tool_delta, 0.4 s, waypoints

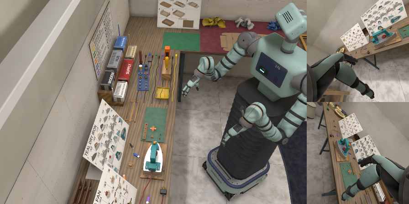R 212 1154 1128, 0 100 0, -87 0 -49, 81, tips 13 -10 103, 18 89 104, 3 90 105. L 382 1147 781, 0 100 0, 87 0 49, 81, tips 13 10 103, 18 -89 104, 3 -90 105. Base. Camera 1487, -1 74 67, 100 1 0

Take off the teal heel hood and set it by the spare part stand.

R498496499500500500500t500500500 L502504498500500500500 B518511483
